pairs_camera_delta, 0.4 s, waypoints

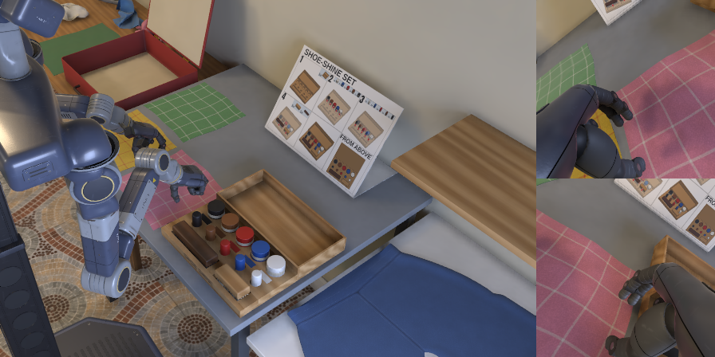R -229 44 1777, -11 68 73, 78 -39 48, 49, tips 15 15 125, 23 79 126, 6 79 126, -10 41 66, -21 39 59. L -354 -64 1890, 3 79 61, -78 40 -48, 49, tips 15 -15 125, 24 -79 126, 6 -79 126, -10 -40 66, -22 -39 60. Base. Camera 1290, 4 -74 -67

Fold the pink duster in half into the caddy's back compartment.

R: position x=-1 y=+27 z=+22 rotation rx=+0.1 ry=+0.1 rz=+0.0 grip=-1 thumb thumb_x=+0 thumb_y=+0 thumb_z=+0 index index_x=+0 index_y=+1 index_z=+0 middle middle_x=+0 middle_y=+0 middle_z=+0 ring ring_x=+0 ring_y=+0 ring_z=+0 little little_x=-1 little_y=+0 little_z=+0 | L: position x=+3 y=+25 z=+21 rotation rx=-0.5 ry=-0.1 rz=+0.0 grip=+1 thumb thumb_x=+0 thumb_y=+0 thumb_z=+0 index index_x=+0 index_y=+0 index_z=+0 middle middle_x=+0 middle_y=+0 middle_z=+0 ring ring_x=+0 ring_y=+0 ring_z=+0 little little_x=+0 little_y=+0 little_z=+0
